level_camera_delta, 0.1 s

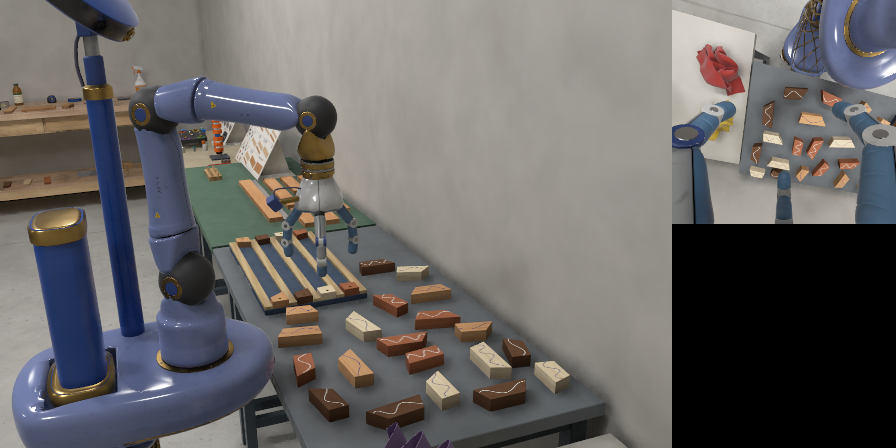R -42 442 1144, 0 100 0, -4 0 100, 119, tips 0 -68 147, 58 34 147, -58 34 147. Base. Camera 807, -1 32 95, 100 3 0

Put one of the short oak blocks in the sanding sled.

R514560539500529499484t500505500i491495500m509495500 B500500500
